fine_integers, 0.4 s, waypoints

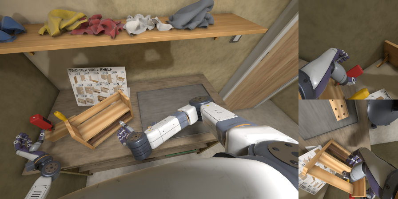R 388 62 207, 86 48 -17, -15 -8 -99, 32, tips 16 23 124, 21 70 126, 4 70 125, -13 70 121, -27 73 109. L 459 514 198, 99 1 13, 2 -99 -11, 70, tips 15 -4 124, 21 -89 125, 4 -89 125, -13 -90 122, -27 -88 110. Base. Head -14 52. Camera 123 -18 737, 60 -15 -79, -24 -97 0
38847,6173,20713,-15590,9140,-7634,3199,1558,2312,12421,2065,6995,12556,395,7028,12502,-1264,7017,12141,-2749,7265,10931,45862,51434,19827,-20120,1023,-22899,7040,1505,-390,12385,2100,-8950,12529,421,-8909,12521,-1285,-8964,12206,-2687,-8771,10956,0,0,0,-2429,9085

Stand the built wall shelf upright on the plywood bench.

done
